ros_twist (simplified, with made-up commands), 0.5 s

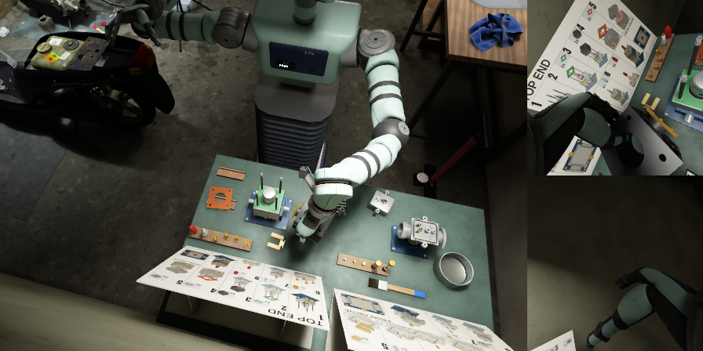R 407 -351 468, 84 48 -24, 54 -74 40, 81, tips 13 -10 103, 18 89 104, 3 90 105. L 654 135 182, -29 12 -95, -89 34 31, 17, tips 13 -25 104, 18 -55 105, 3 -55 105. Base. Camera 933 93 969, -45 -12 -89, -24 97 -1

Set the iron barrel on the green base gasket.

right_twist: {linear: {x: 0.000, y: -0.001, z: 0.000}, angular: {x: 0.00, y: 0.00, z: 0.00}}
right_gripper: {position: 0.081}
right_thumb: {thumb_x: 0.000, thumb_y: 0.000, thumb_z: 0.000}
right_index: {index_x: 0.000, index_y: 0.000, index_z: 0.000}
right_middle: {middle_x: 0.000, middle_y: 0.000, middle_z: 0.000}
left_twist: {linear: {x: -0.060, y: -0.064, z: 0.124}, angular: {x: 0.01, y: 0.02, z: -0.73}}
left_gripper: {position: 0.002}
left_thumb: {thumb_x: 0.000, thumb_y: 0.000, thumb_z: 0.000}
left_index: {index_x: 0.000, index_y: 0.000, index_z: 0.000}
left_middle: {middle_x: 0.000, middle_y: 0.000, middle_z: 0.000}
cmd_vel: {linear: {x: 0.000, y: 0.000}, angular: {z: 0.000}}
